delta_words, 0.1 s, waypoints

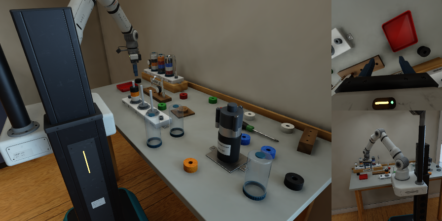R -215 346 1293, 0 100 -1, -22 1 98, 70. Base. Camera 465, -3 44 90, 100 6 0

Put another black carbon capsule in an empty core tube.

R left 2 down 10 away 31 tipaway 1 cw 1 B501500500
